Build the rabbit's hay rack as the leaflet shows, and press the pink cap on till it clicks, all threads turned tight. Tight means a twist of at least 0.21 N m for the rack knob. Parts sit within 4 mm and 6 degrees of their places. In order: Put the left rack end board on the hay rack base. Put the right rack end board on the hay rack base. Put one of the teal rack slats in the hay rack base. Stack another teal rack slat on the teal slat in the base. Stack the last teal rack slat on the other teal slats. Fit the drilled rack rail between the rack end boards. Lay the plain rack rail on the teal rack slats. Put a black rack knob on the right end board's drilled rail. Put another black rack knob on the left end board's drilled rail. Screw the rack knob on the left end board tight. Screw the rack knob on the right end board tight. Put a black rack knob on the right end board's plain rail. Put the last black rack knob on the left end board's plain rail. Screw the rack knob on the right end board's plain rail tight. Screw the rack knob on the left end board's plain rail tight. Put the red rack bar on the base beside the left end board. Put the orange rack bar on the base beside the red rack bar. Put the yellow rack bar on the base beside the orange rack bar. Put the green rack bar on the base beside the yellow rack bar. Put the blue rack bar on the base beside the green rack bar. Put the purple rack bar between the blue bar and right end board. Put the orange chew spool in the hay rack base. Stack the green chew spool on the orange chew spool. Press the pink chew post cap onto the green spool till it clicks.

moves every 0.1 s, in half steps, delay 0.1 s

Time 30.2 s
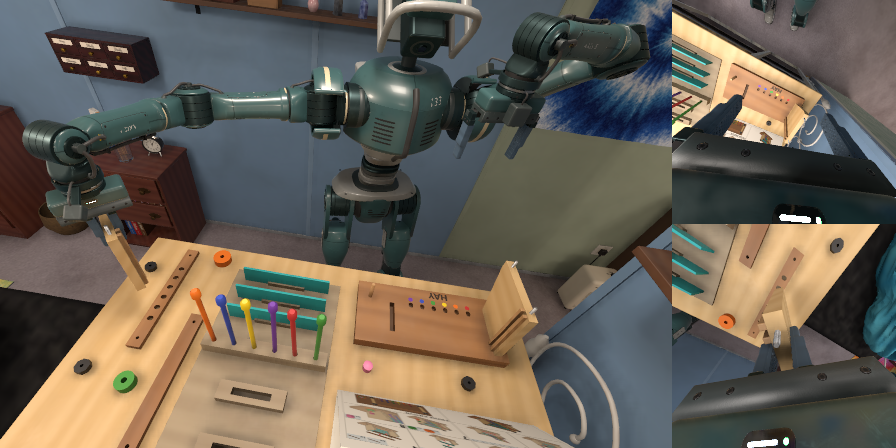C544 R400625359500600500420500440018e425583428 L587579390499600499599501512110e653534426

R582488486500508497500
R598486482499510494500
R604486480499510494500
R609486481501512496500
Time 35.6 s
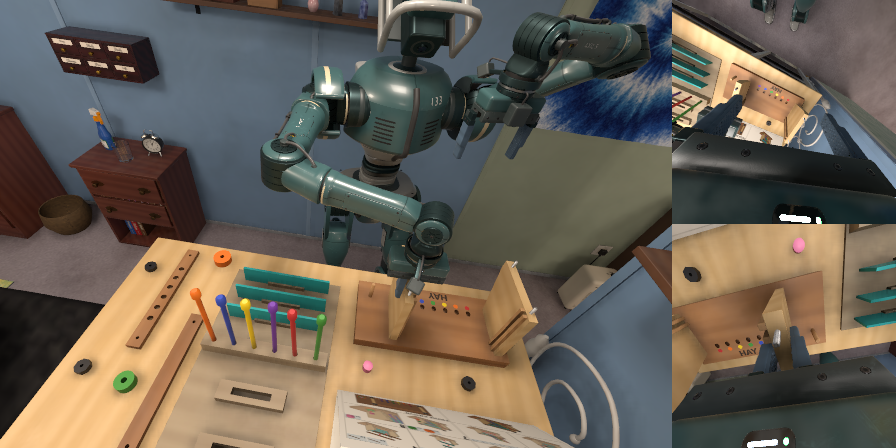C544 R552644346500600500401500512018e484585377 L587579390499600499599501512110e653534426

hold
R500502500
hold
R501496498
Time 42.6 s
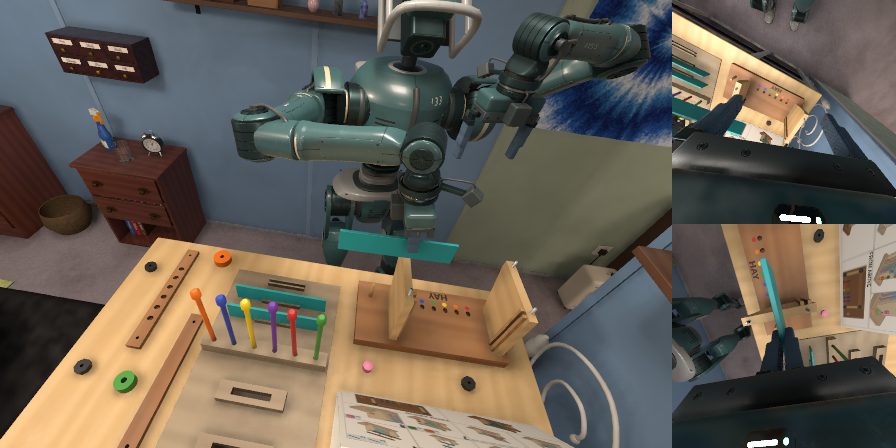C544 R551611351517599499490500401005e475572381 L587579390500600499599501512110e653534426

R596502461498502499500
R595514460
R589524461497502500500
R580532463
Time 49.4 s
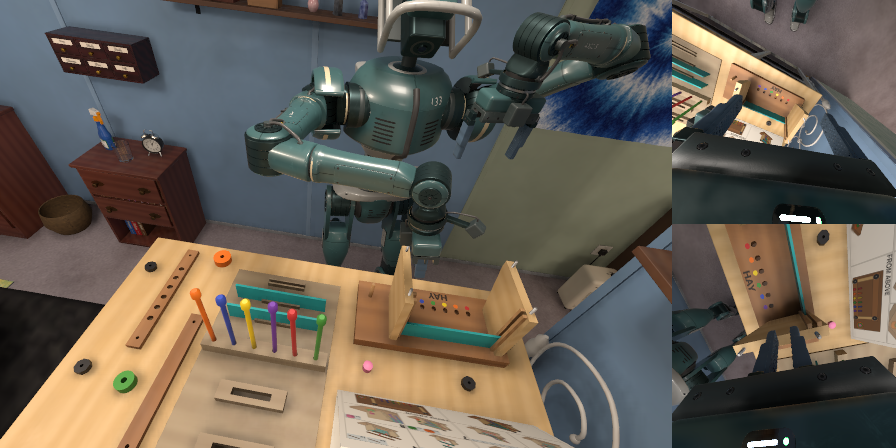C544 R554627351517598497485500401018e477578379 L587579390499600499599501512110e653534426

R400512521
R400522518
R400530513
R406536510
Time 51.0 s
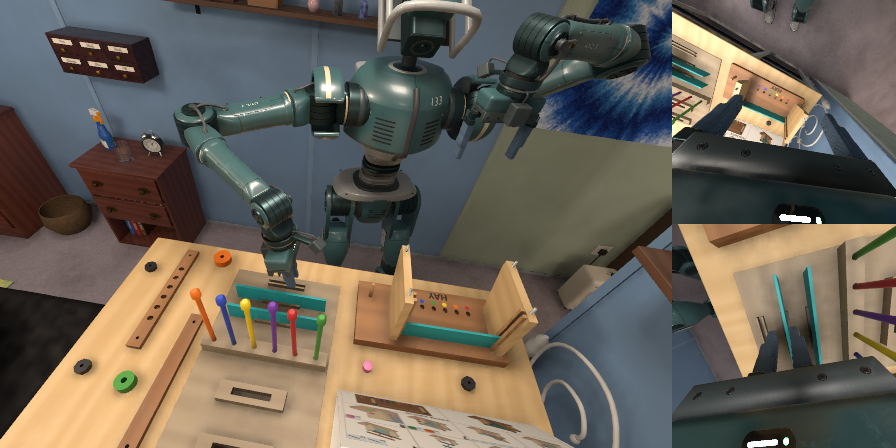C544 R489652358517598497486500401018e431588416 L587579390499600499599501512110e653534426

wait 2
R500510500500500500512
R500520500
R500536500
R498548499500502500500
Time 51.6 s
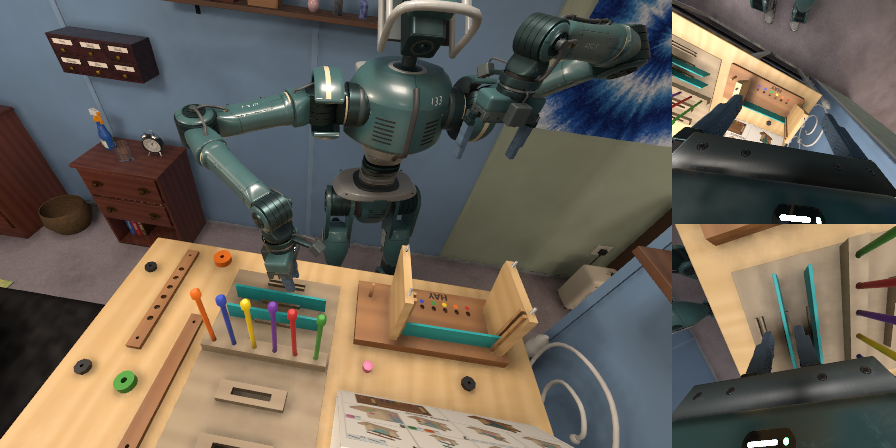C544 R490655358517598497486500401030e431589415 L587579390499600499599501512110e653534426

R500552500
R500550500
R500544500
R500536500
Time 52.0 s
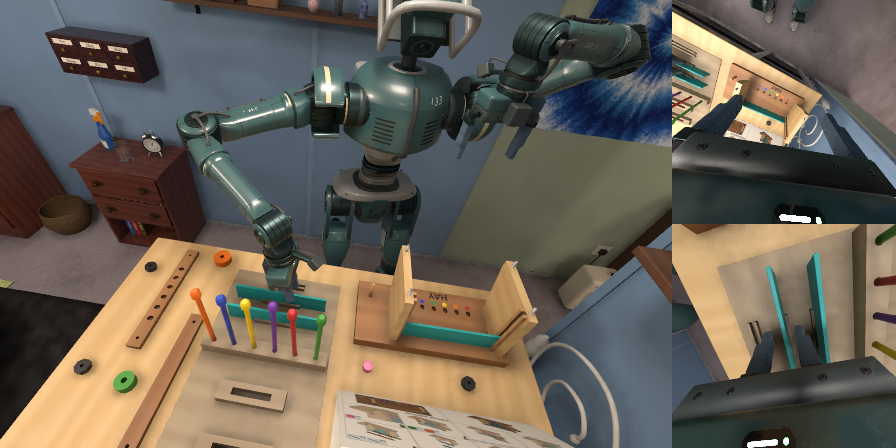C544 R489667358517598498485500401030e432592414 L587579390499600499599501512110e653534426

R500528500
R500520500
R500510500
hold
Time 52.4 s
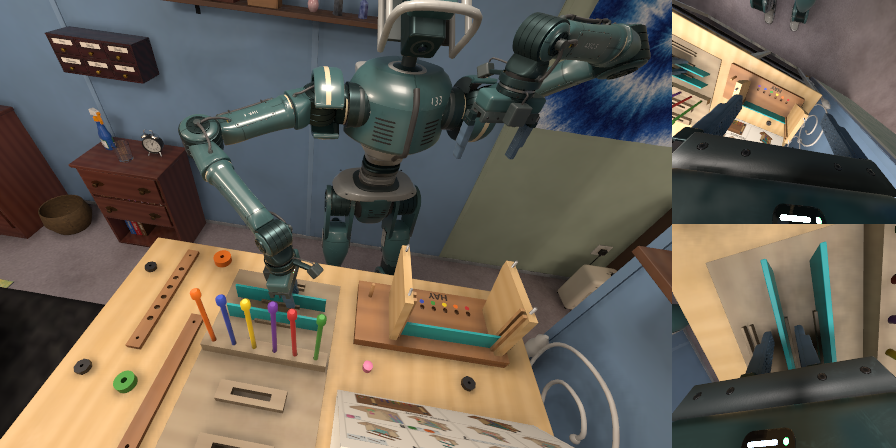C544 R489672358517598497485500401030e433594413 L587579390499600499599501512110e653534426

hold
R500500500500500500470
hold
hold
hold
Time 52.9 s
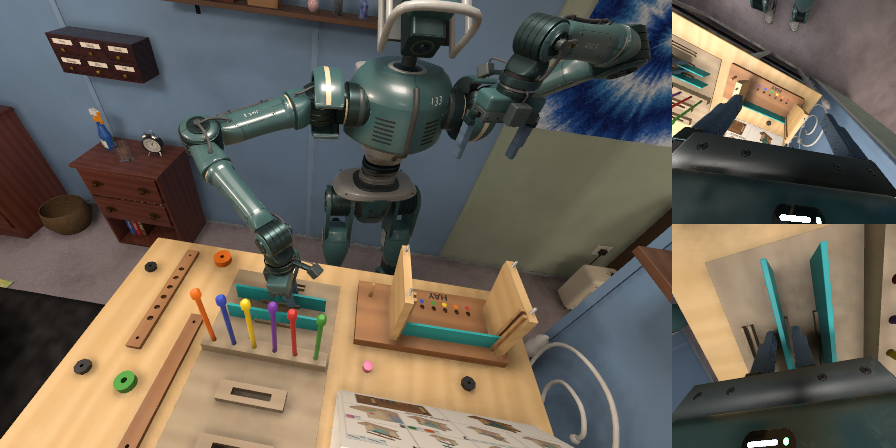C544 R489672358517598497485500401018e433594413 L587579390499600499599501512110e653534426

hold
hold
R500494500
R500482500
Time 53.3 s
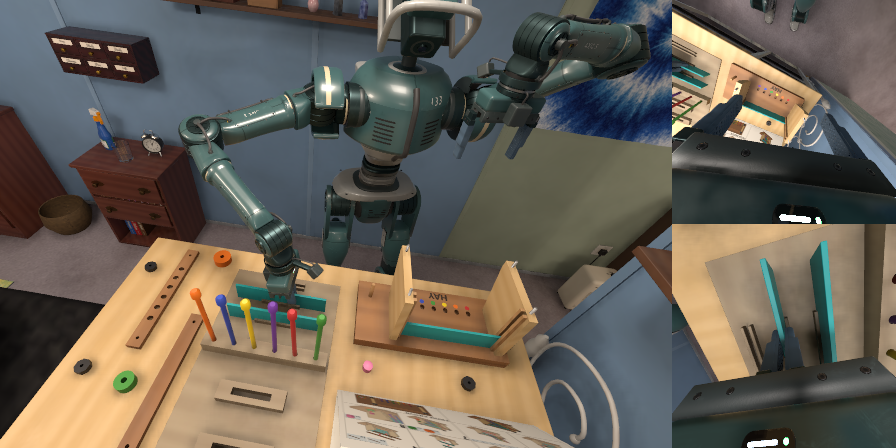C544 R489672358517598497485500401005e433594413 L587579390499600499599501512110e653534426

R501466498
R503454500
R511438499e500478497
R527422495503498500500
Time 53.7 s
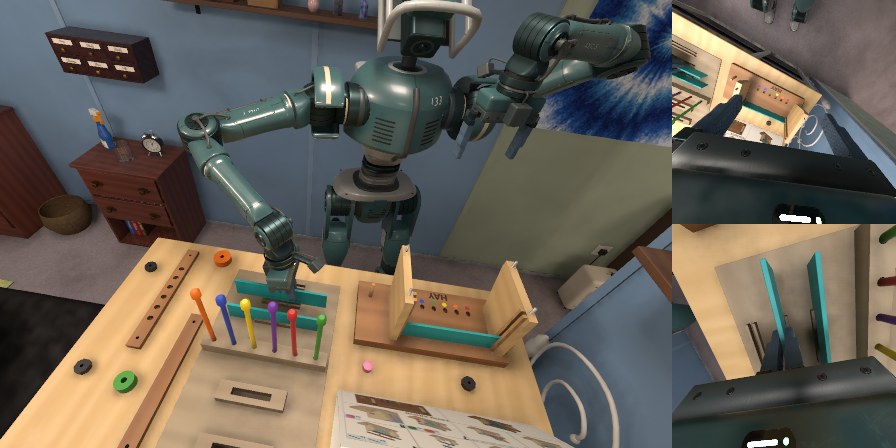C544 R490666358517598497485500401005e432592414 L587579390499600499599501512110e653534426

R542416492
R554414489
R561418487
R565422488501498498500
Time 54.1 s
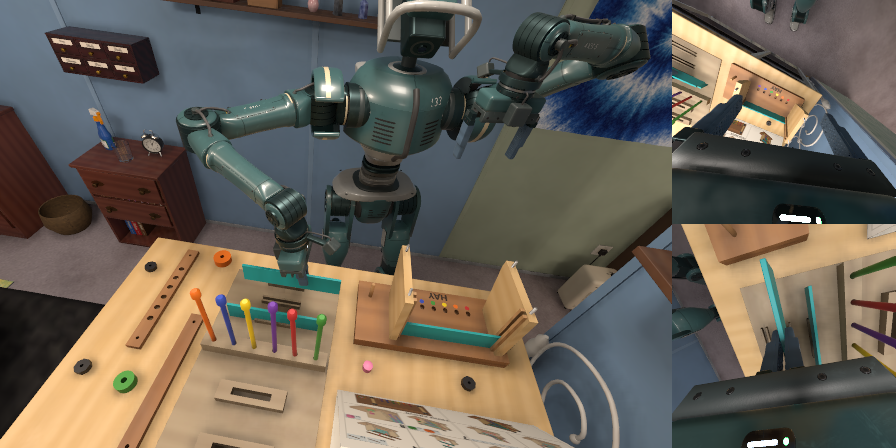C544 R498648357517598498486501401005e435588409 L587579390499600499599501512110e653534426

R570426486
R574432484e547466450
R579436483500498500500e558464446
R582440483
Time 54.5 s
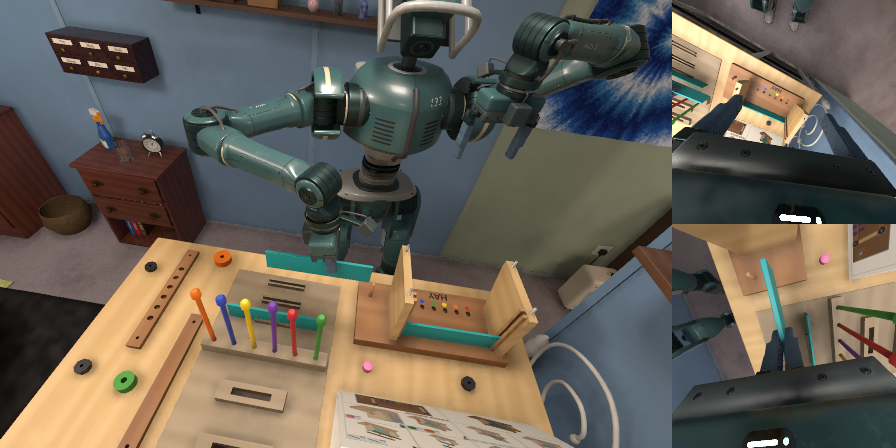C544 R513631353518598499487502401005e444582399 L587579390499600499599501512110e653534426

R586444481
R587450479
R588456478
R593464479
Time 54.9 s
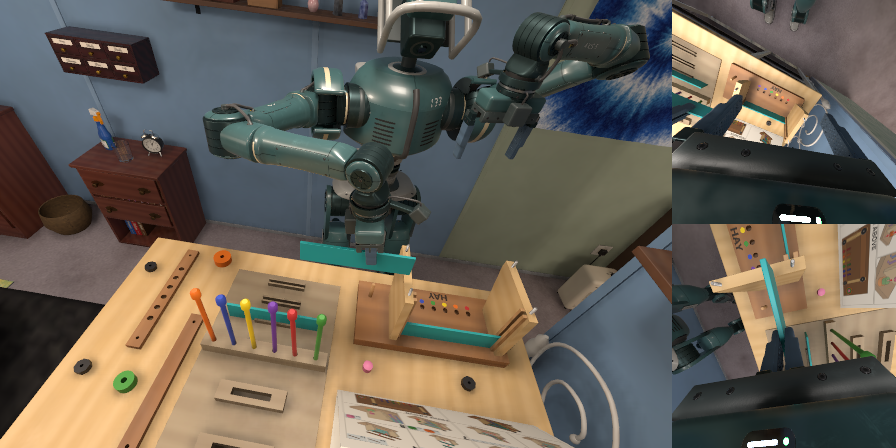C544 R532619349518598500488502401005e459575387 L587579390499600499599501512110e653534426

R596470478
R597476477
R600486477
R598496475
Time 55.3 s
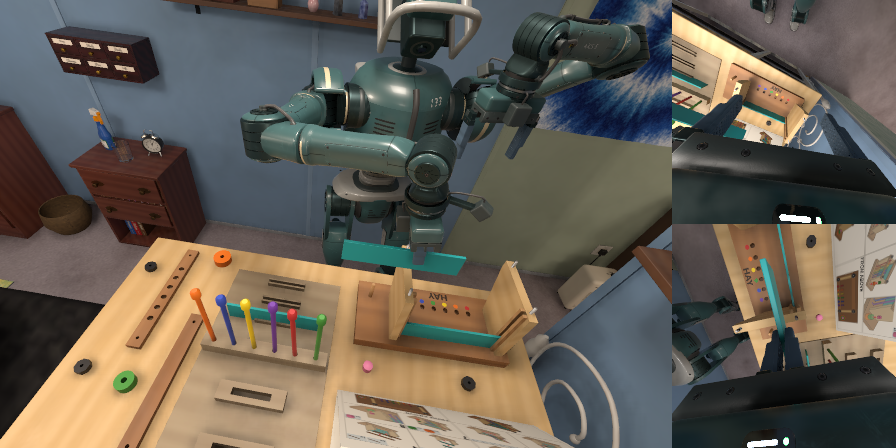C544 R553612344517598500488502401005e479571380 L587579390499600499599501512110e653534426

R597506474497500500500
R597516474
R591524475
R580530476
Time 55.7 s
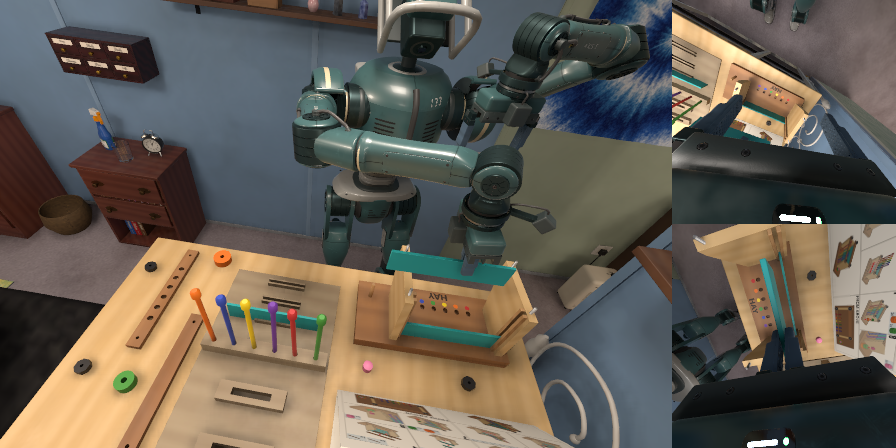C544 R575612339517599499488501401005e502571377 L587579390500600499599501512110e653534426

R560530478
R537522486
R519514492
R505506497497500500500
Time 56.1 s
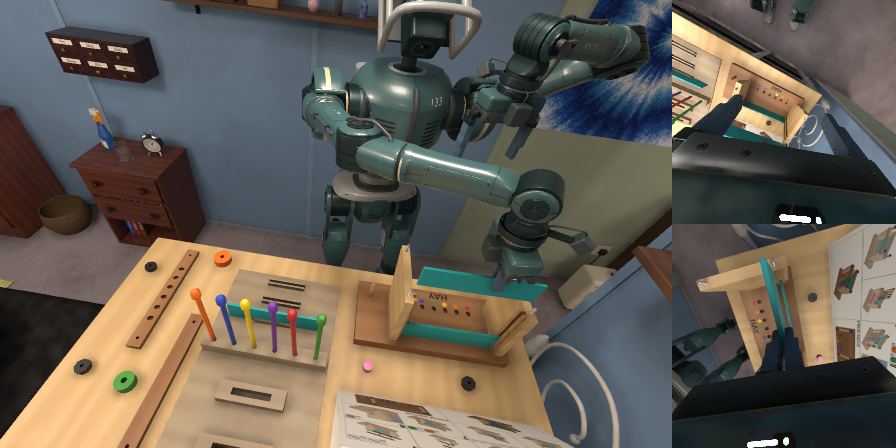C544 R589618335517599499488501401005e520574380 L587579390499600499599501512110e653534426

hold
hold
hold
hold
R498508499501500496500
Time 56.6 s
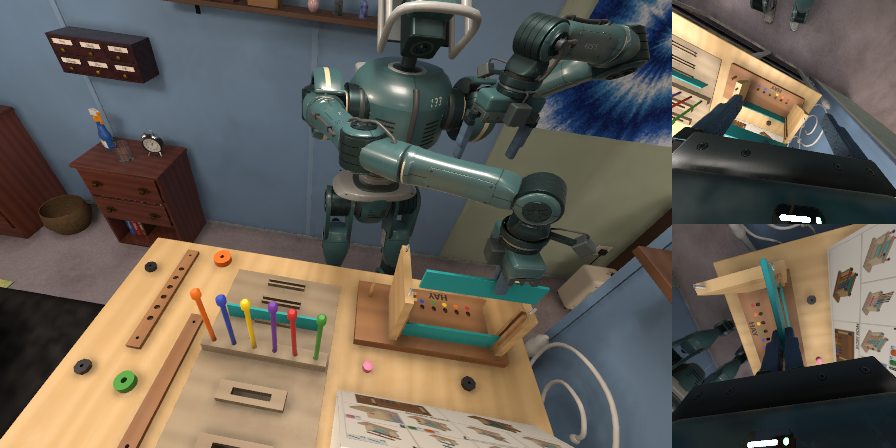C544 R590619335517599498488500401005e521574380 L587579390499600499599501512110e653534426

R498520499501500493500
R498526499501500493500
R498526499499500494500
R498524499
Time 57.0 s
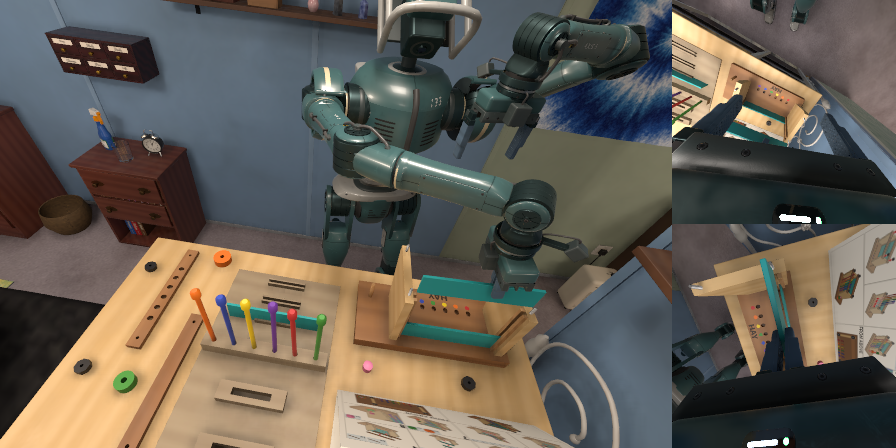C544 R590622334521598498488501401005e517576379 L587579390499600499599501512110e653534426

R498520499
R496516499500502503500
R496516499
R497516500501500506500
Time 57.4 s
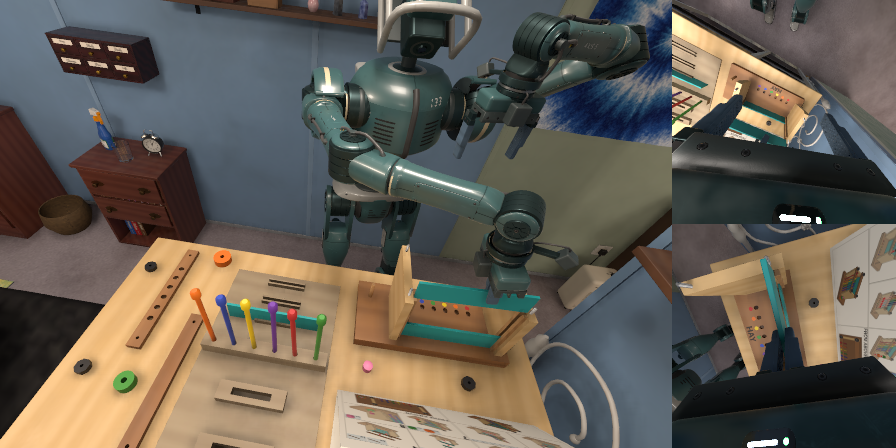C544 R589627334522598498488501401005e516579378 L587579390499600499599501512110e653534426

R500514500499498507500
R503514500501500506500
R503514500500500503500
R501510498
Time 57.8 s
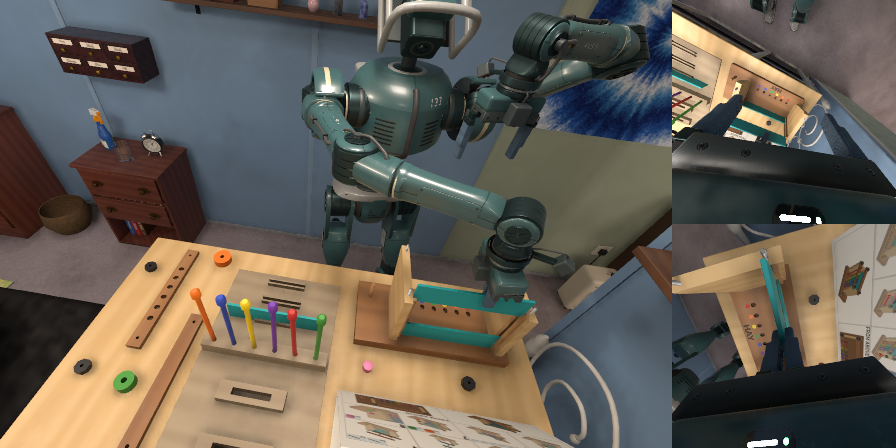C544 R589630334518598498487501401005e518580379 L587579390499600499599501512110e653534426

hold
hold
hold
R500510500
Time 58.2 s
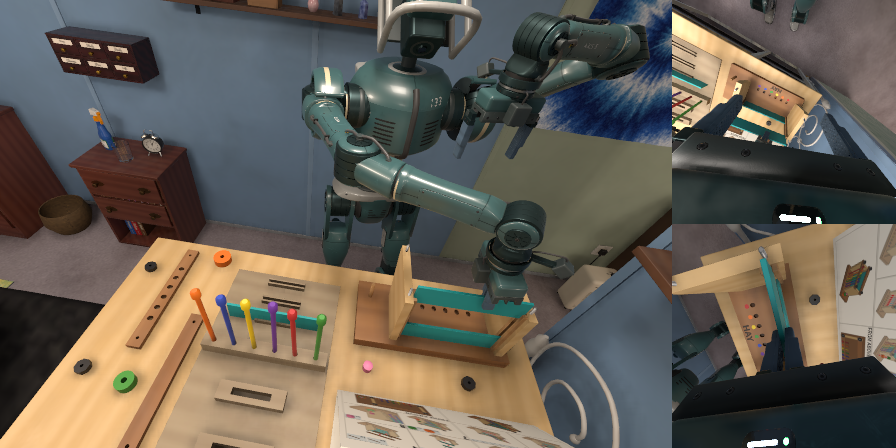C544 R589632334517599498488500401005e519580379 L587579390499600499599501512110e653534426

R500524500
R500542500
R498554499
R500560497498500499500
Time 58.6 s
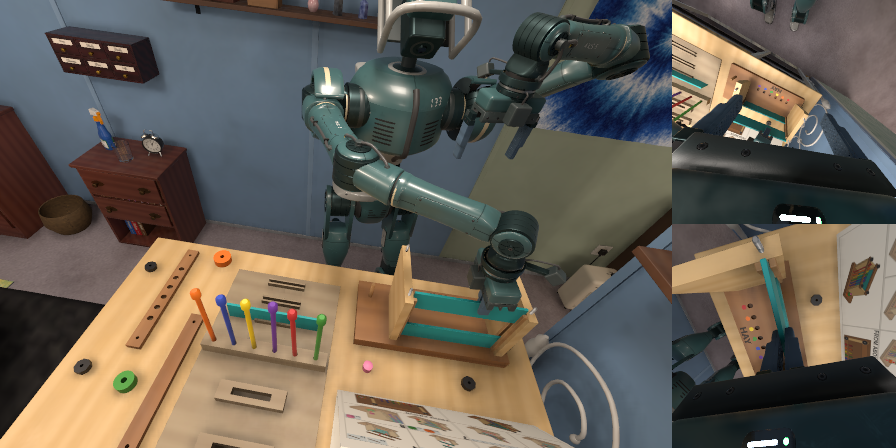C544 R589637334517599498488500401005e519583378 L587579390499600499599501512110e653534426

R500560497
R498552499
R500538497
R501526498
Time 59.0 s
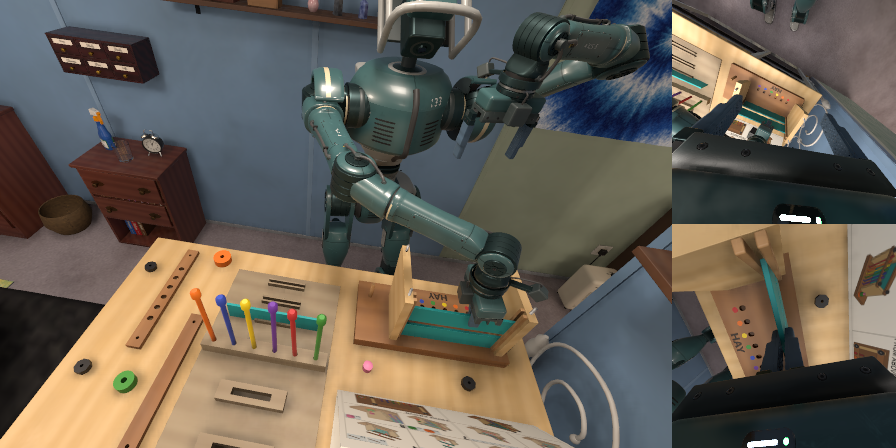C544 R589650334518598498488500401005e518590378 L587579390499600499599501512110e653534426

R498520499
R498510499
hold
hold
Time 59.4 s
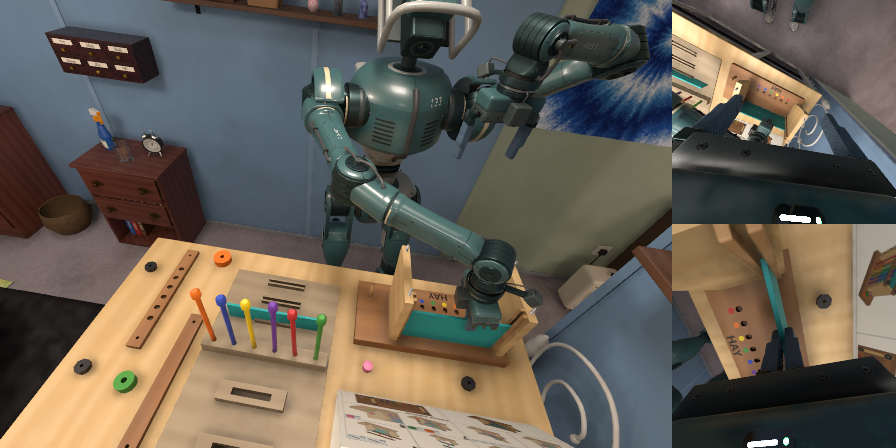C544 R589654334518598498487500401005e519592379 L587579390499600499599501512110e653534426

R501500498500500500513
hold
hold
hold
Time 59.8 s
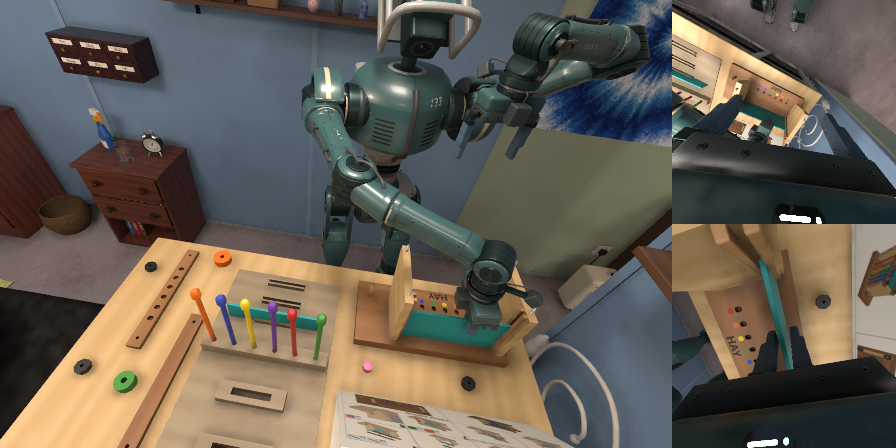C544 R589654334518598498487500401018e519592379 L587579390499600499599501512110e653534426

R500492500
R500480500
R499464502
R499448502
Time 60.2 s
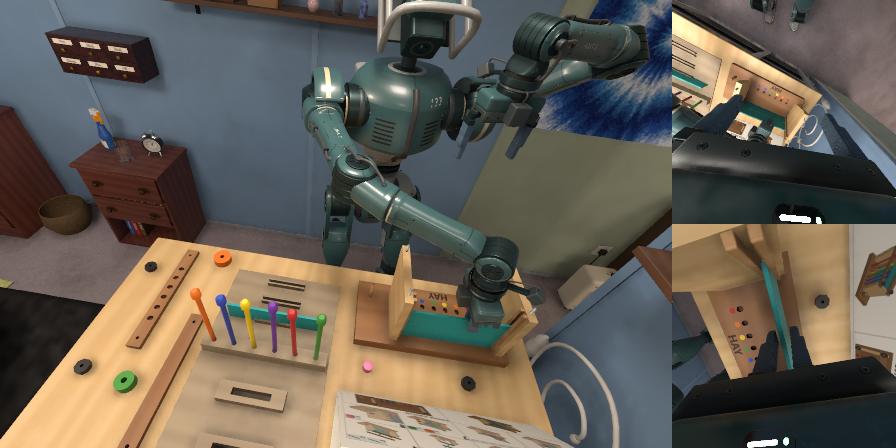C544 R589651334518598498487500401018e519591379 L587579390499600499599501512110e653534426

R492438507500500497500
R479434517501500496500
R459434529502500497500
R438440540504500495500
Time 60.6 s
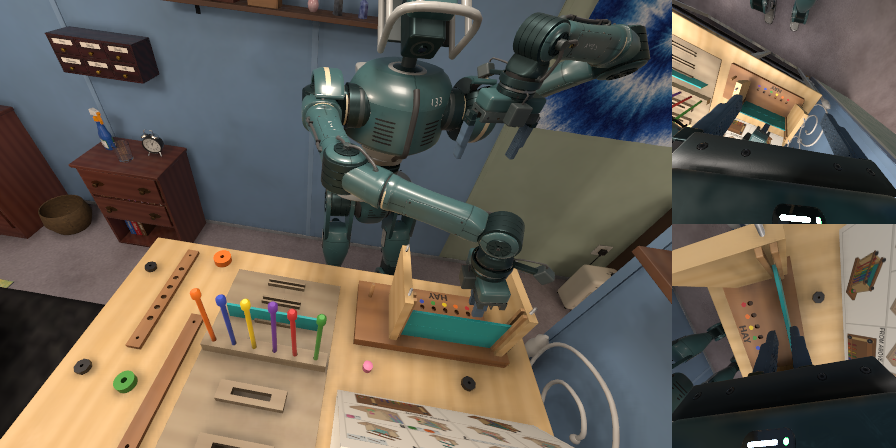C544 R586637337520598498487500401018e513584377 L587579390499600499599501512110e653534426

R421448542502500494500e390466498
R408460542502502494500e380476507
R402474538502502494500
R398488529502500494500
